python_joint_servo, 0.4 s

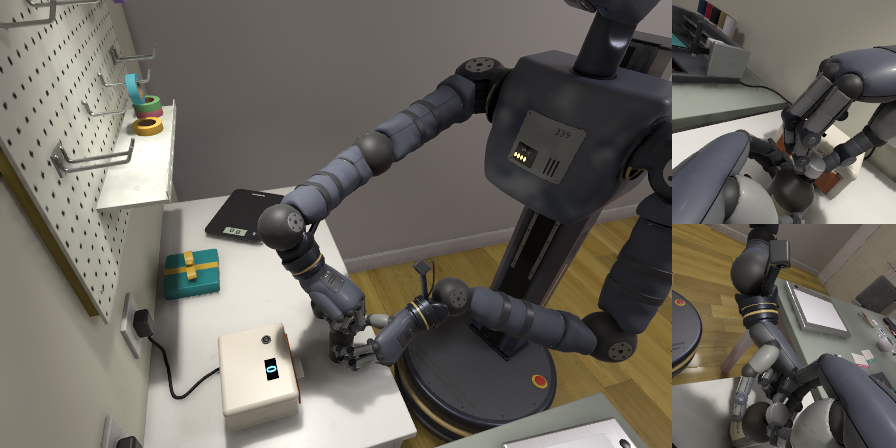R joints 72 1 -54 36 88 -95 -89, 605 0 110, 0 0 -100, -49 87 0, 15, tips 16 33 123, 23 65 125, 6 62 124, -10 43 56, -22 42 51. L joints 16 12 -41 100 -25 -47 120, 598 5 56, 58 -69 -44, -76 -64 0, 40, tips 16 -20 124, 24 -75 125, 6 -75 125, -10 -42 56, -22 -42 51. Torso joints 631. Camera 860 344 690, -44 -64 -63, -83 55 3
right.servo_j([1.265, 0.013, -0.946, 0.621, 1.541, -1.657, -1.550])
right.gripper.move(0.015)
right.move_thumb(0.016, 0.033, 0.123)
right.move_index(0.023, 0.065, 0.125)
right.move_middle(0.006, 0.062, 0.124)
right.move_ring(-0.010, 0.043, 0.056)
right.move_little(-0.022, 0.042, 0.051)
left.servo_j([0.276, 0.206, -0.710, 1.745, -0.429, -0.828, 2.091])
left.gripper.move(0.040)
left.move_thumb(0.016, -0.020, 0.124)
left.move_index(0.024, -0.075, 0.125)
left.move_middle(0.006, -0.075, 0.125)
left.move_ring(-0.010, -0.042, 0.056)
left.move_little(-0.022, -0.042, 0.051)
torso.move(0.631)

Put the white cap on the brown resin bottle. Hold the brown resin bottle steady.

right.servo_j([1.071, 0.250, -0.916, 1.210, 1.310, -1.314, -0.675])
right.gripper.move(0.000)
right.move_thumb(0.017, 0.054, 0.115)
right.move_index(0.021, 0.053, 0.121)
right.move_middle(0.006, 0.055, 0.121)
right.move_ring(-0.010, 0.043, 0.055)
right.move_little(-0.021, 0.041, 0.051)
left.servo_j([0.276, 0.207, -0.709, 1.745, -0.426, -0.828, 2.090])
left.gripper.move(0.026)
left.move_thumb(0.017, -0.050, 0.115)
left.move_index(0.022, -0.059, 0.121)
left.move_middle(0.005, -0.060, 0.120)
left.move_ring(-0.011, -0.042, 0.056)
